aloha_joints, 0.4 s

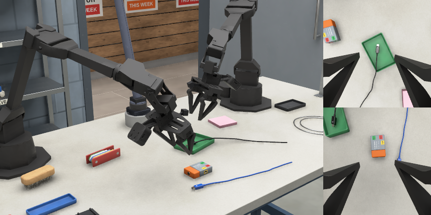R joints 36 25 83 23 62 113, 429 -113 96, -4 40 -92, 100 7 -1, 66. L joints 57 16 93 14 59 128, 280 55 112, -5 -30 -95, -97 23 -2, 66. Camera 1316 -725 594, -80 50 -33, 54 84 -2
[0.994, 0.273, 1.617, 0.241, 1.038, 2.233, 1.00, 0.631, 0.439, 1.445, 0.407, 1.075, 1.975, 1.00]

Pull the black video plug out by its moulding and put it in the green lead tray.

[0.993, 0.263, 1.612, 0.240, 1.049, 2.234, 1.00, 0.631, 0.438, 1.444, 0.407, 1.075, 1.975, 1.00]
